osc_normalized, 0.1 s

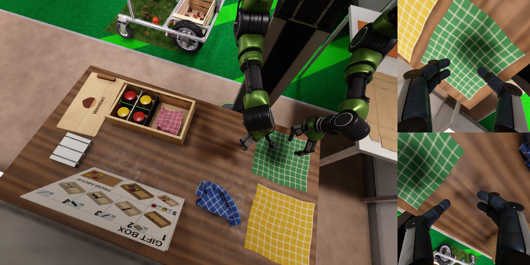R 426 -32 124, 9 1 -100, 75 -65 7, 50, tips 0 -34 145, 12 33 146, -12 33 146. L 365 152 122, 22 -2 -97, -82 -55 -18, 50, tips 0 34 146, 12 -33 147, -12 -33 147. Base. Camera 776 -191 813, -41 -8 -91, -34 94 7

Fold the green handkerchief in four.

[-0.023, 0.060, -0.018, -0.003, -0.028, 0.105, 0.21, 0.000, 0.000, 0.000, 0.000, 0.000, 0.000, 0.000, 0.000, 0.000, 0.007, 0.086, -0.015, 0.022, 0.005, -0.093, 0.21, 0.000, 0.000, 0.000, 0.000, 0.000, 0.000, 0.000, 0.000, 0.000, 0.000, 0.000, 0.000]
